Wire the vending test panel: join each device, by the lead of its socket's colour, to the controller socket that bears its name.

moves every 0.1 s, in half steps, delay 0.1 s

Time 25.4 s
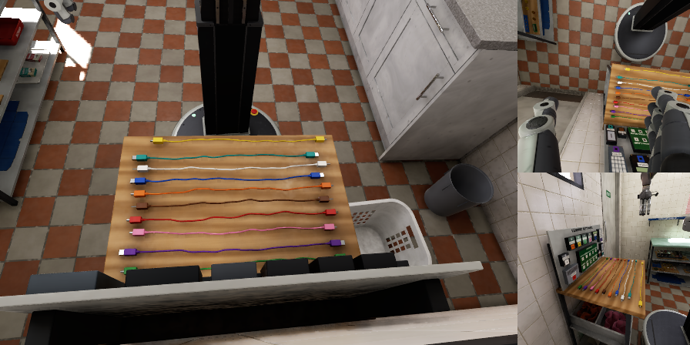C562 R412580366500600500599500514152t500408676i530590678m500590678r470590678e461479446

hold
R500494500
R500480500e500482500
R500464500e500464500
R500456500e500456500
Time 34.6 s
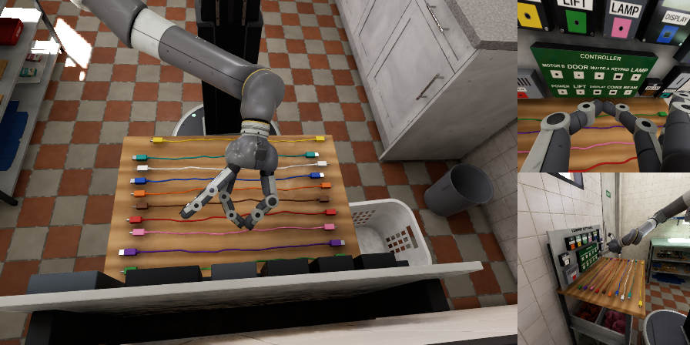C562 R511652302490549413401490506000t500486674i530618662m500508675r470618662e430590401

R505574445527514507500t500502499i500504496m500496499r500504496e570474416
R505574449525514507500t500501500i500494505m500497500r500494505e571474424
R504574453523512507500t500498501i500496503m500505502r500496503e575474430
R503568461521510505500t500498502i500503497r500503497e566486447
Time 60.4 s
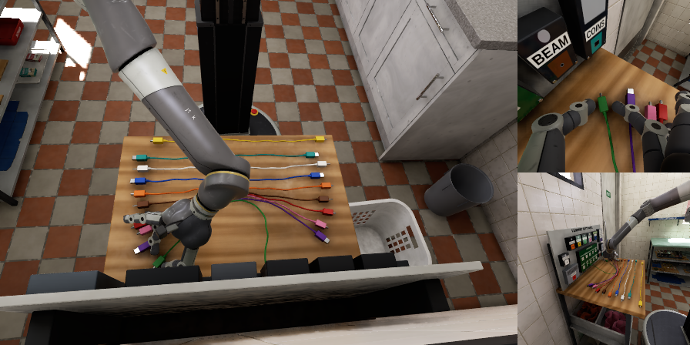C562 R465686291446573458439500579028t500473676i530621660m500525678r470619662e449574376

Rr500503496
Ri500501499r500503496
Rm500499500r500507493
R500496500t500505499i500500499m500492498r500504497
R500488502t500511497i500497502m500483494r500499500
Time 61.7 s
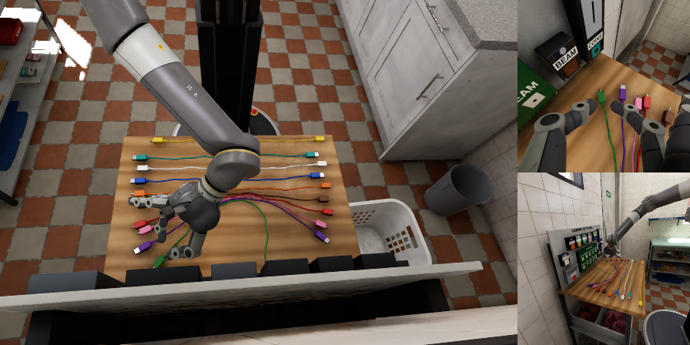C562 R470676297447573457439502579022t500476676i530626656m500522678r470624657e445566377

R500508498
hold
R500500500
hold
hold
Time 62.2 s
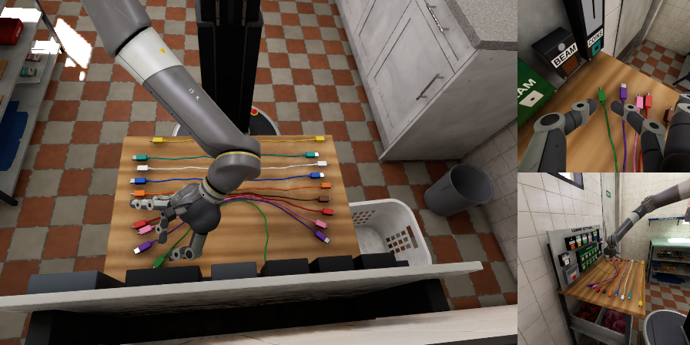C562 R470677296447573458439502579023t500476676i530623658m500522678r470624657e446567377

R496504497
R491510491
R482520484
R477526479498502500500
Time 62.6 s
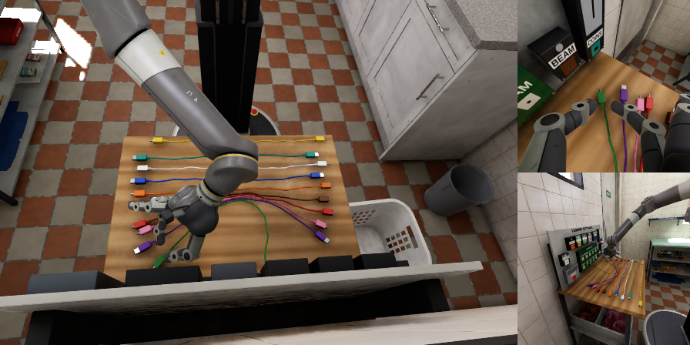C562 R468679295447573458439501579023t500476676i530623658m500522678r470624657e446568377

R482526482e504524501
R491526489
R496524497
R500522498
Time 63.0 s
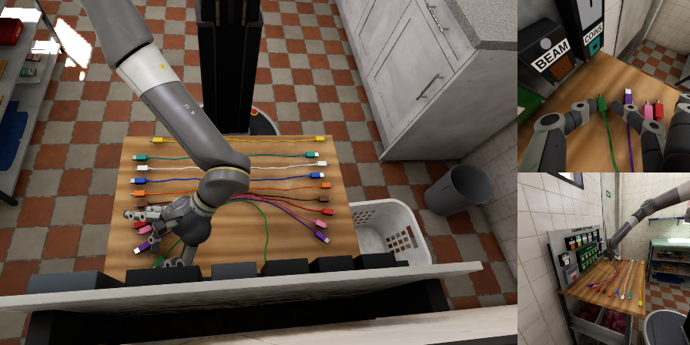C562 R465684292446573458440502580023t500476676i530623658m500522678r470624657e448573377

R500518500
R500512502t500504500m500496500
R499510506500500498500t500505500
R495508509m500496500
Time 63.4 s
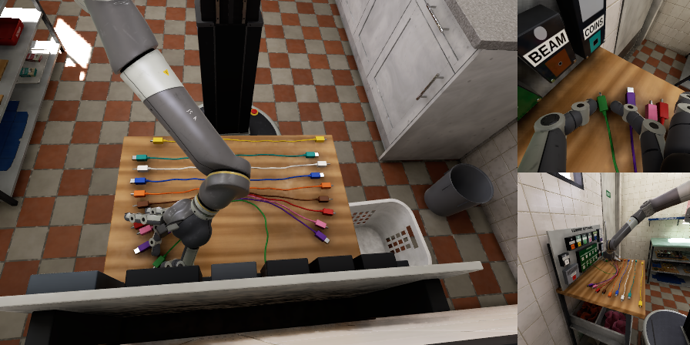C562 R465687291446573458440501580021t500476676i530623658m500521678r470626656e449575376

Rt500506500m500495500
Rt500506499
Rm500499500
Rt500507497i500500499m500491496r500496503
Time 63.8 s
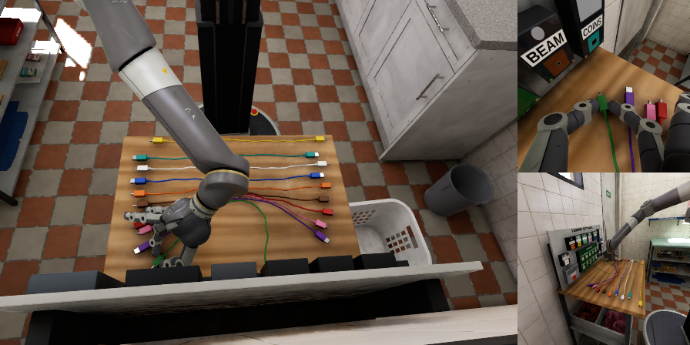C562 R465687292446573458439501580014t500480676i530623658m500517678r470626656e449574377

Rt500514494i500497503m500480491r500493506
Rt500519491i500493506m500472486
Ri500492506r500493506
Rt500519492i500491506m500475488r500493506
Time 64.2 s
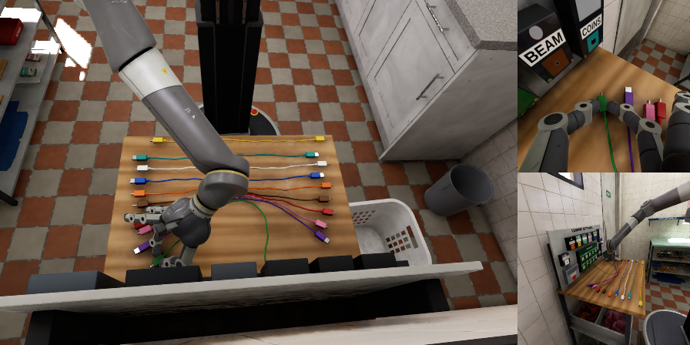C562 R464687292446573459440501580010t500481675i530618663m500515677r470625657e449574377

R498502502i500493505r500493506
R500490502t500518492i500492505
R504470501i500492505r500492506e487484506
R510450503496496499500r500492506e479470509
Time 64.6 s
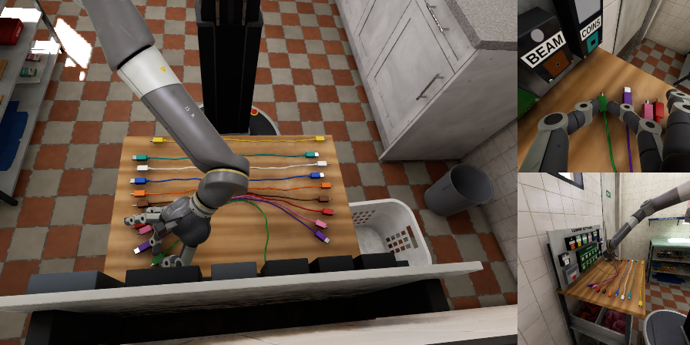C562 R465685293446573459440501580010t500482675i530608670m500515677r470620661e448573377

R523432503498492498500t500513495i500493504m500482493r500492506e479456507
R537424505500486500500t500511496i500494503m500485495r500492505e482446504
R547424508500478500500t500513495m500483493r500492505e484440504
R558426509500472500500t500515494i500497501m500479491r500492505e483444508
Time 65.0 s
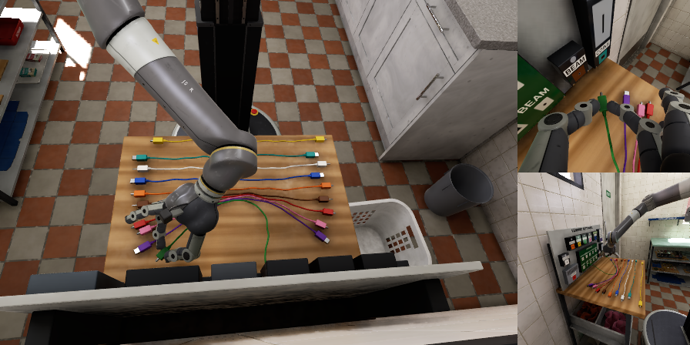C562 R471670294451573453433502574011t500481675i530600674m500515677r470610668e444564378

R564426510500470500500t500517493i500497501m500476489r500492505e485446508
R566428510500470500500t500518492i500497501m500474487r500492505e491446507
R568428507498470500500i500497501m500474488r500491504e493448507
R570430507500470498500e493452509
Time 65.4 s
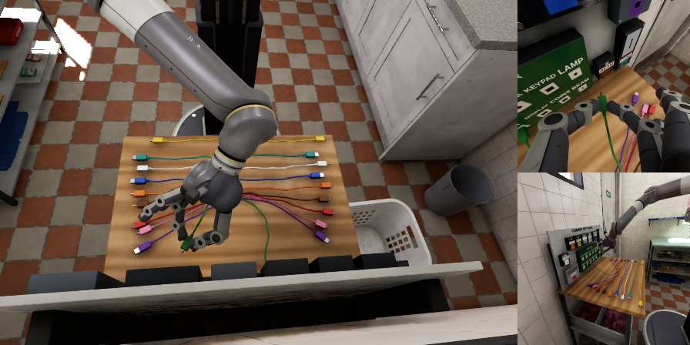C562 R484656295461573444419502559010t500482675i530596676m500515677r470602673e441552380

R569432505500470498500r500495502e495456509
R569432505500470500500e501456506
R571434503500468500500e499454508
R571436501500468498500e503456508
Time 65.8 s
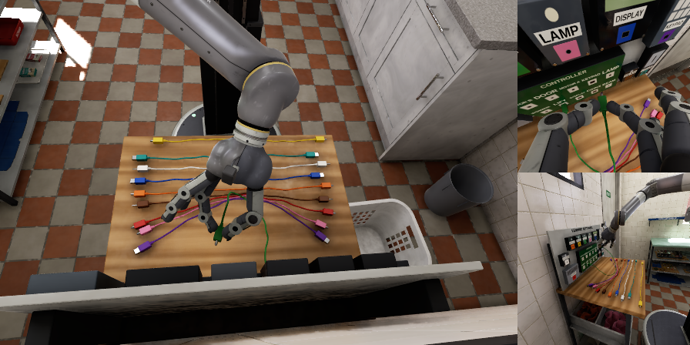C562 R500640296475573436408503539010t500482675i530595676m500515677r470595676e441541381

R566440497500468498500e503462508
R564446494500468498500e501470508
R556458485500472498500e506482501
R547470476500480500500e507490495
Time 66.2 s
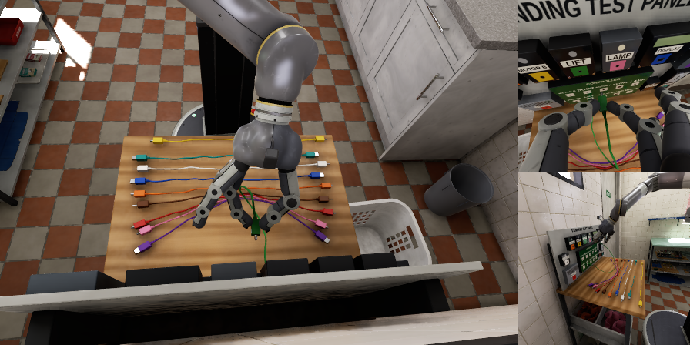C562 R517625295494573432401503512010t500482675i530595676m500515677r470595676e441532383

R535488471500488500500
R520498471500494498500t500513495i500499500m500482493r500499501
R511504478t500508497i500499501m500490496
R502504488
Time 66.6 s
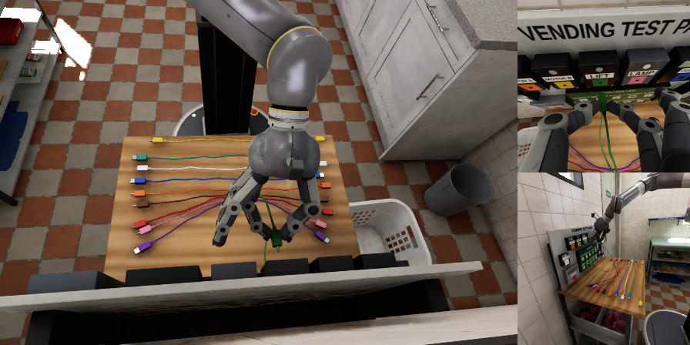C562 R524623289500573432400504504010t500481675i530594676m500515677r470594676e445532380

R499504494
hold
hold
hold
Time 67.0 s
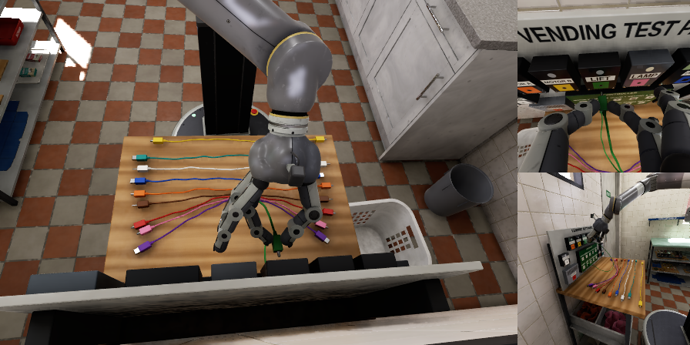C562 R524624288500573432400504504011t500481676i530594677m500516677r470594677e445533380

hold
hold
R502500498500506500500
R505500493500512500500
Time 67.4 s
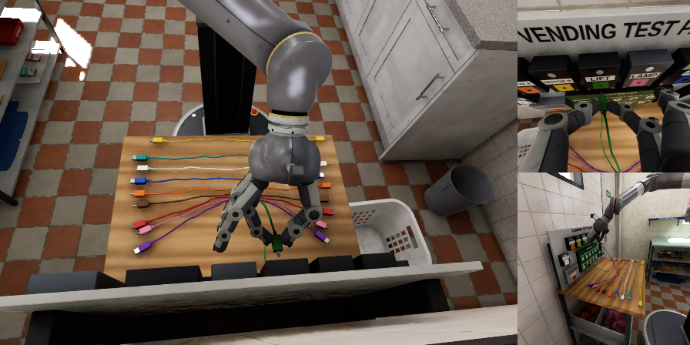C562 R524624288500573432400504505011t500481676i530594677m500516677r470594677e445533380

R507500491500514502500
R505500491500512502500e524504483
R503500490500508500500
R500500488
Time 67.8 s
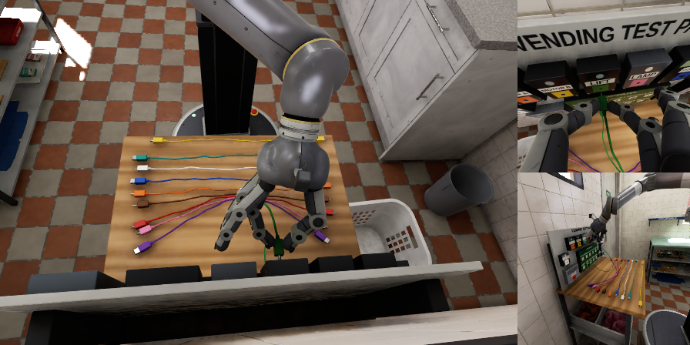C562 R525624286493573432401503514011t500481676i530594677m500516677r470594677e450533376

R500500488
R503500490
R501500490
R499500490t500510496i500501499m500486495r500501499
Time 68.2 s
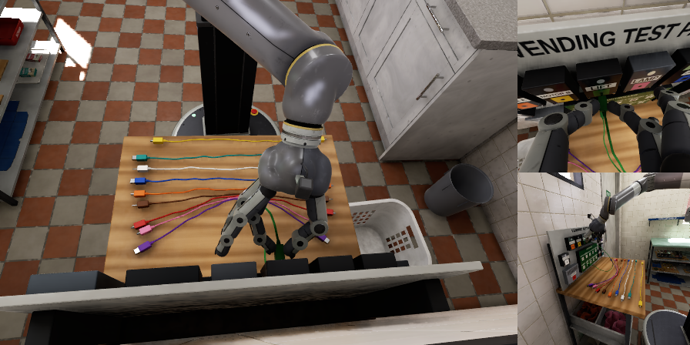C562 R525624284493573432401504514011t500481676i530594677m500516677r470594677e451533375

Rt500512495m500483493
R497502492t500514495m500480492
Rt500515494m500477490
R497500494t500517493m500475489
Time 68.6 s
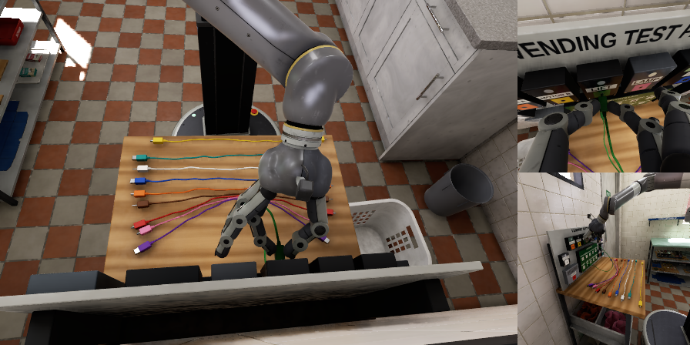C562 R525624283493573432401504514010t500482675i530594676m500516677r470594676e452533375

Rm500473488
hold
Rm500474488
hold
R497500492
R497502490
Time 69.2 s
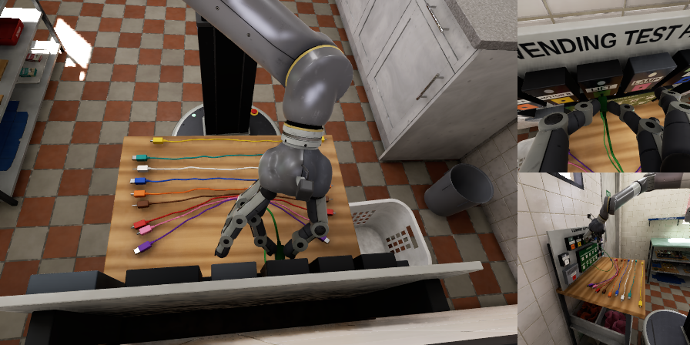C562 R525624283493573432401504514010t500482675i530595676m500515677r470595676e452533375

R496502486
R496504482
R493504481
R493504481
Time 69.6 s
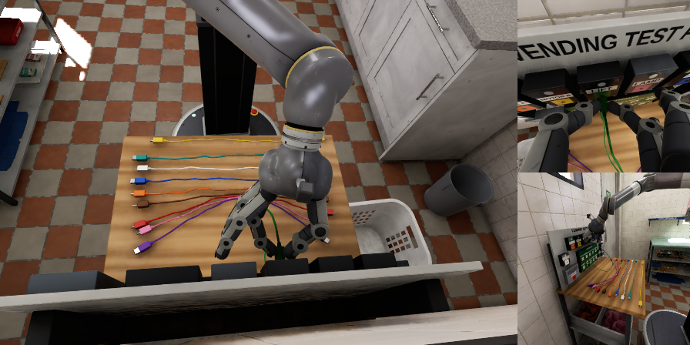C562 R525624283493573432401504514010t500482675i530595676m500515677r470595676e452533374

R493504481
hold
hold
hold
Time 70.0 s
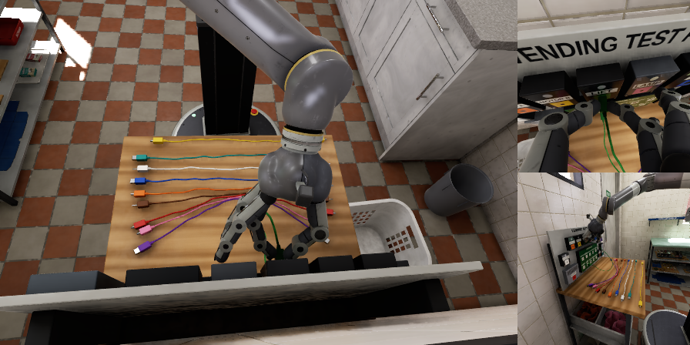C562 R525624282493573432401504514009t500483675i530595676m500515677r470595676e452534374

hold
R497502490t500512495m500481492
R499500494t500504499m500494498
R499500496t500499500m500501500e498504500
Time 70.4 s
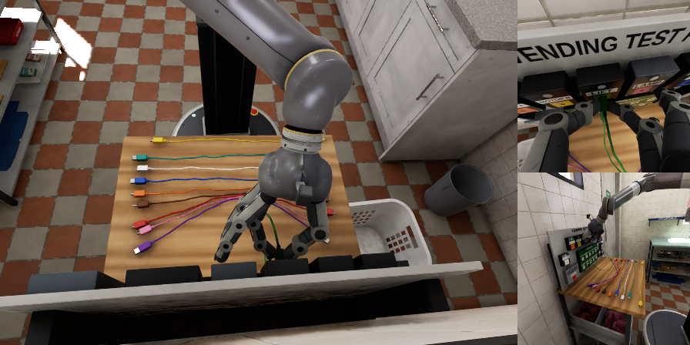C562 R525624282493573432401504514010t500482675i530595676m500516677r470595676e452534374

R500498500e496506501
R499494506t500498500m500501500
R500486516t500497500m500501500
R502472534t500497500m500502500
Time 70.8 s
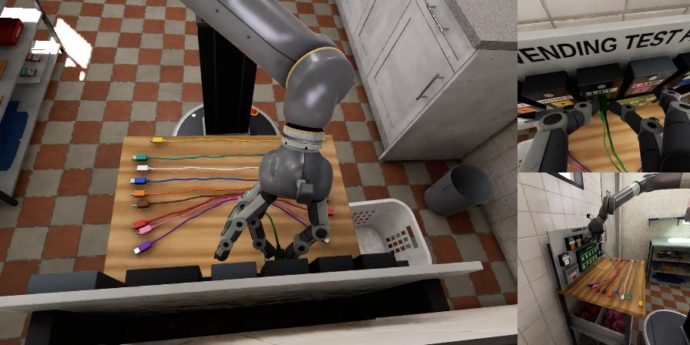C562 R525623283493573432401504514014t500480675i530595676m500518677r470595676e452534375

R507458550t500497500i500504498r500504498
R511454567t500497500i500515492m500503500r500515492e489454524
R512458579i500520489r500517491e489454526
R518470588i500520488r500516490e497456521
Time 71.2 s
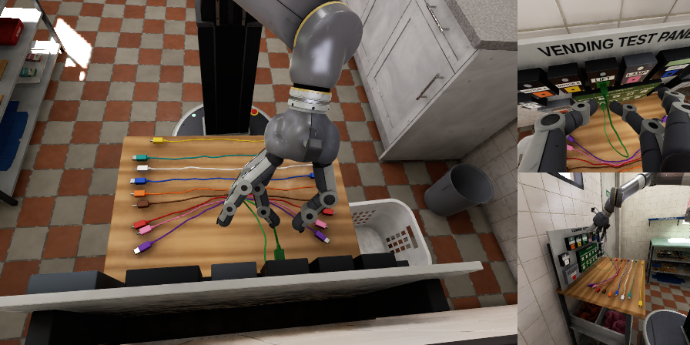C562 R527614295493573432401504514020t500477675i530603672m500521677r470603672e450525379

R520484592t500499501i500516489m500501501r500515490e504462514
R524502594502496500500i500510492r500513491e507472509
R528520591502492500500i500506494r500510492e510490499
R529538585500488502500t500499500i500504497e510512487
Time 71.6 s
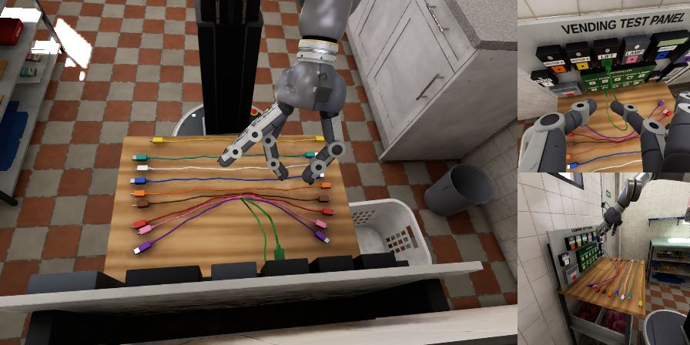C562 R532612316495573432401504512023t500476676i530622660m500522678r470622660e450517382

R532552576500484502500r500503497e509530479
R534566562502480502500r500505496e507548475
R537576548502478500500e506564471
R536584532500478500500r500503497e510574468
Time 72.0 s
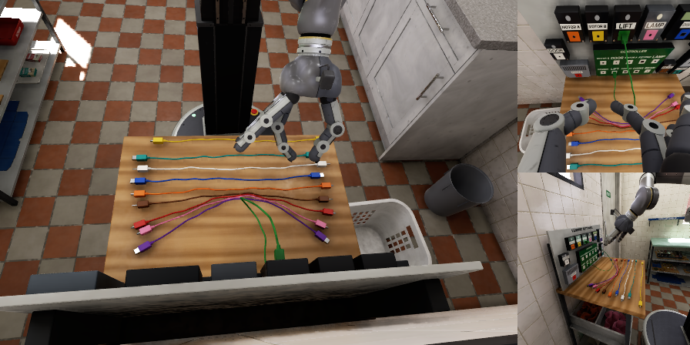C562 R539622330501573432400503501023t500475676i530625657m500522678r470622660e451523378

R537588517500478500500e509580473
R536590499500478500500e507578479
R535590487500478500500e510572483
R531590476502478500500e512562486
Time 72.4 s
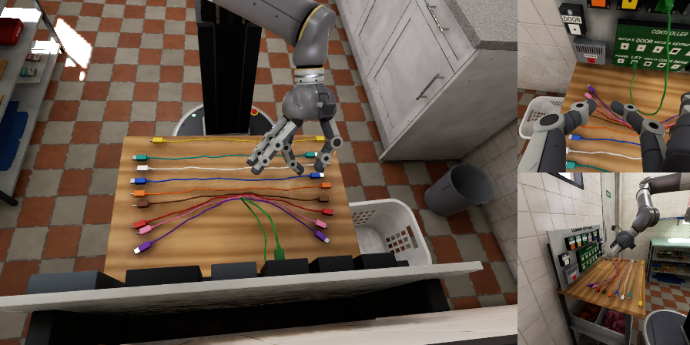C562 R547642334513573433401502484024t500475676i530625657m500522678r470625657e454541372

R530588468502478500500e515554488
R527586460500476500500e515548490
R523580457500478500500
R517566459500480500500
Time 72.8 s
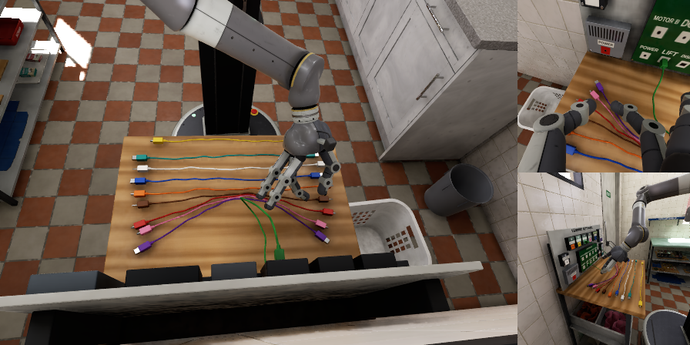C562 R555664326525573436406502465024t500475676i530625657m500522678r470625657e458554369

R513550464500484500500m500501500
R507534475500490500500
R504516483500494500500
R501506494
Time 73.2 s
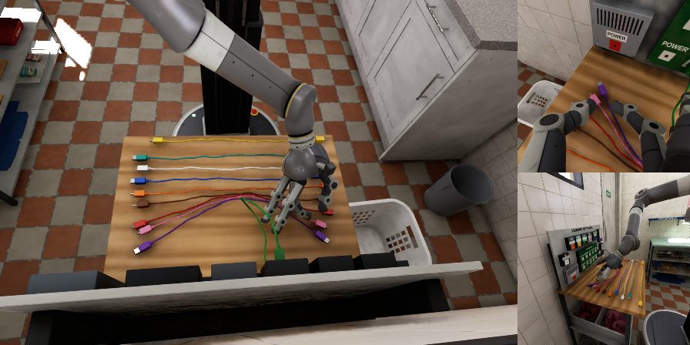C562 R558675320531573439410501456024t500475676i530625657m500523678r470625657e462559367

R500500498500498500500
hold
R498500498
R500502498
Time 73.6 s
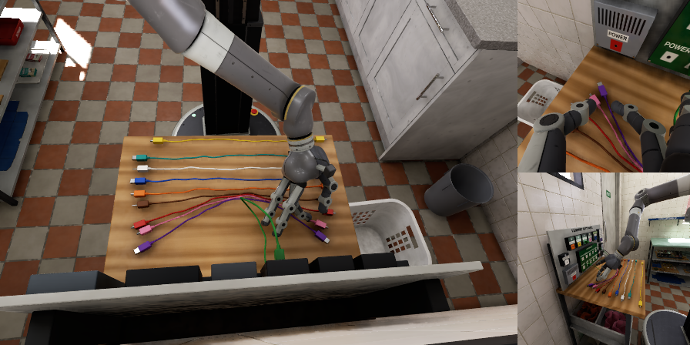C562 R558675319532573440411501455024t500475676i530625657m500523678r470625657e462559367

R503506492500498500500
R506510481500494500500e500506500
R508520467500488498500e508506497
R510528456502484498500e513504494
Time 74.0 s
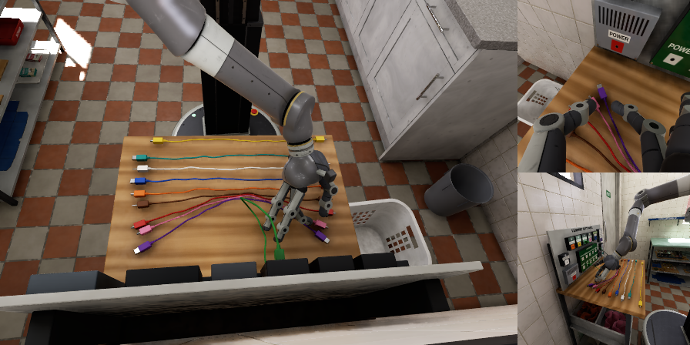C562 R559677316534573441412501452024t500475676i530625657m500523678r470625657e463560367

R511530458502484500500
R510528468500488500500
R504524481500492500500
R499522492
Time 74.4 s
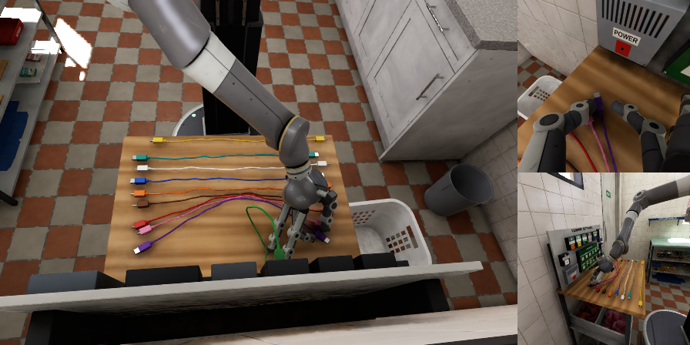C562 R561683308540573445418502443024t500475676i530625657m500523678r470625657e466562365

R498518498
R500516500r500499501
R498518498r500498502
R496520499m500495500
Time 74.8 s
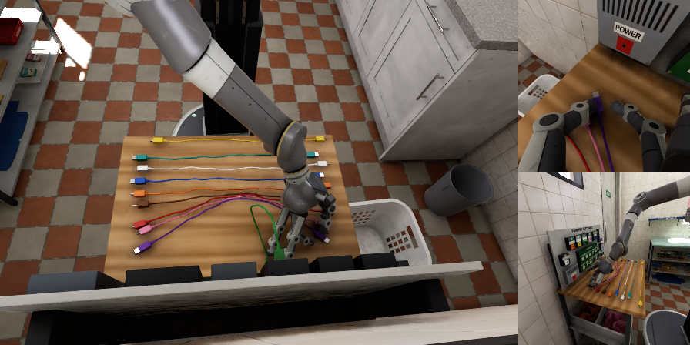C562 R561686308541573446419502442024t500476675i530625657m500523678r470626655e467565365

R493516495500502500500t500499501m500494500r500499501
R496510497
R496510497m500494499
Rm500494499
